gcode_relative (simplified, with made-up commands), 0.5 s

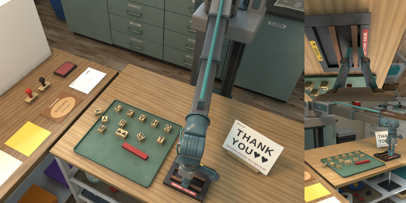R 997 213 39, 0 1 -100, 100 0 0, 11. Camera 1484 329 997, -60 -32 -73, -47 88 0

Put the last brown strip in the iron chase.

G91 G1 X0.1 Y-0.4 Z-0.6 A0.4 B0.2 C0.0 S21.2
